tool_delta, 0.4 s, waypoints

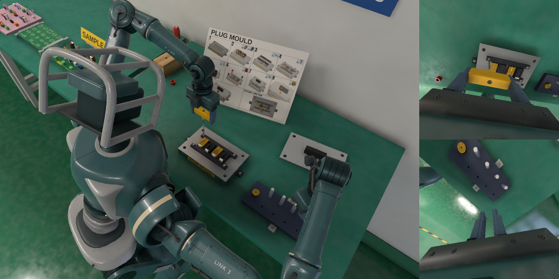R 285 763 341, 0 100 -1, 93 1 36, 16. L -7 782 718, 2 100 -1, 77 -2 -63, 75. Base. Camera 944, 2 79 61, 100 -2 0

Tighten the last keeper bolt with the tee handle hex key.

R500500500 L501503500501501402490
